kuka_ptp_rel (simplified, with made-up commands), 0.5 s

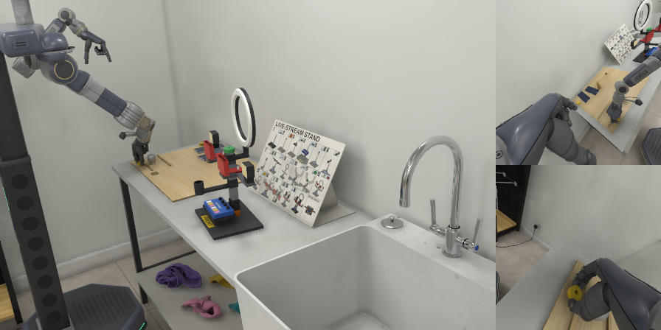R joints -6 46 -83 46 85 -37 -54, 414 154 32, 0 0 -100, -2 100 0, 22, tips 15 27 124, 23 63 126, 7 64 125, -9 40 59, -21 40 53. L joints 92 80 -49 110 108 -96 0, 348 332 495, -8 -16 -98, -91 42 0, 62, tips 15 5 124, 15 -99 126, 6 -44 74, -10 -40 66, -21 -40 59. Torso joints 743. Base. Camera -224 -2049 828, 45 82 -36, 86 -50 -8

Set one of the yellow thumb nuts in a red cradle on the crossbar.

R: PTP_REL {A1 8.17, A2 6.56, A3 -7.28, A4 17.63, A5 -11.24, A6 -2.57, A7 25.05}
R: GRIP(6.6)
R: SET_thumb({thumb_x -0.1, thumb_y 1.2, thumb_z -0.3})
R: SET_index({index_x 0.5, index_y -0.9, index_z -0.4})
R: SET_middle({middle_x -0.9, middle_y -0.8, middle_z -0.8})
R: SET_ring({ring_x -0.9, ring_y 0.6, ring_z -0.4})
R: SET_little({little_x -0.5, little_y 1.2, little_z -1.0})
L: GRIP(61.2)
